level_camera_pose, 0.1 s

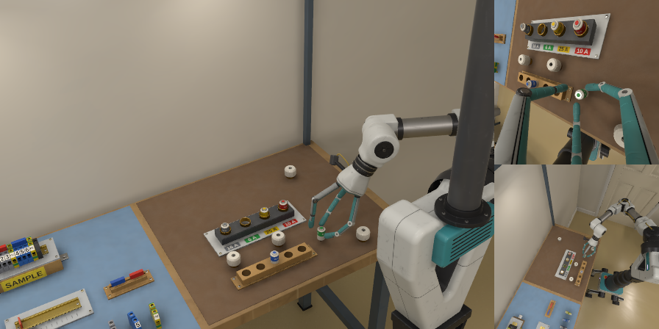R 148 1037 1125, -50 86 -9, 85 50 14, 42, tips 0 -27 200, 24 14 200, -24 14 200. Base. Camera 1090, -3 59 81, 100 5 0
R537759531450586491585550514042t500500500i500500500m500500500 B500500500

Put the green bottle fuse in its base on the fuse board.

R537760531450586492585551514042
